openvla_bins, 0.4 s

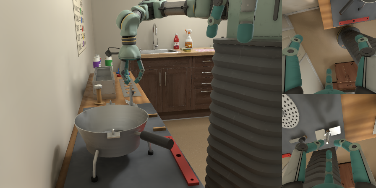R -45 -60 975, 3 96 28, 59 -24 77, 31, tips 0 -23 146, 20 12 146, -21 11 147. L 168 -96 342, 3 96 28, -48 -23 84, 142, tips 0 82 147, 71 -41 147, -71 -41 147. Base. Camera 362, -3 -96 -28

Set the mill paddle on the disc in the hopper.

127 128 126 128 128 128 56 128 128 128 128 128 128 128 128 128 128 128 128 128 128 128 255 128 128 128 128 128 128 128 128 128 128 128 128
